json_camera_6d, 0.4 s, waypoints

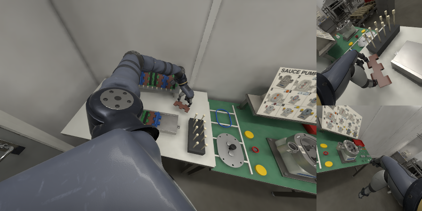R 559 381 182, 22 49 84, 84 -54 9, 96, tips 15 -12 123, 21 106 124, 4 106 125, -13 107 122, -28 104 102. L 183 -13 758, -11 72 68, -79 -49 38, 41, tips 15 -7 125, 15 -81 125, 6 -44 65, -10 -41 57, -21 -41 52. Base. Head 60 52. Camera 680, 0 -62 -79
{"right": {"position": [0.559, 0.381, 0.182], "rotation": [-0.494, -0.687, 0.533, 0.840, -0.535, 0.089], "gripper": 0.096, "thumb": [0.015, -0.012, 0.123], "index": [0.021, 0.106, 0.124], "middle": [0.004, 0.106, 0.125], "ring": [-0.013, 0.107, 0.122], "little": [-0.028, 0.104, 0.102]}, "left": {"position": [0.183, -0.013, 0.758], "rotation": [-0.608, 0.493, -0.622, -0.785, -0.486, 0.383], "gripper": 0.041, "thumb": [0.015, -0.007, 0.125], "index": [0.015, -0.081, 0.125], "middle": [0.006, -0.044, 0.065], "ring": [-0.010, -0.041, 0.057], "little": [-0.021, -0.041, 0.052]}, "base": [0.000, 0.000, 0.000], "head": [1.048, 0.908]}

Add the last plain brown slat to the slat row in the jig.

{"right": {"position": [0.558, 0.380, 0.182], "rotation": [-0.494, -0.687, 0.533, 0.840, -0.535, 0.089], "gripper": 0.096, "thumb": [0.015, -0.012, 0.123], "index": [0.021, 0.106, 0.124], "middle": [0.004, 0.106, 0.125], "ring": [-0.013, 0.107, 0.122], "little": [-0.028, 0.104, 0.102]}, "left": {"position": [0.127, 0.023, 0.705], "rotation": [-0.924, 0.170, -0.343, -0.355, -0.715, 0.602], "gripper": 0.026, "thumb": [0.016, -0.025, 0.124], "index": [0.017, -0.063, 0.123], "middle": [0.006, -0.045, 0.063], "ring": [-0.011, -0.042, 0.056], "little": [-0.021, -0.041, 0.052]}, "base": [0.000, 0.000, 0.000], "head": [1.048, 0.908]}
